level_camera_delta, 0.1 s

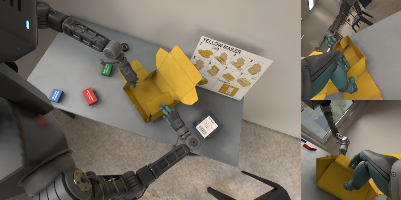R 188 835 235, -38 69 61, -37 -72 59, 52, tips 15 13 124, 24 80 126, 6 80 125, -10 40 66. L 8 848 425, 27 95 17, -55 1 84, 20, tips 17 -23 107, 17 -71 107, 7 -44 74, -10 -40 66. Base. Camera 913, 13 93 34, 99 -14 0

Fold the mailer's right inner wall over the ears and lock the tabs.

R499502500500500500498t500499500i499500500m500497500r500500500 L500500500500500500495t501495500i501505500m500500500r500500500 B500500500
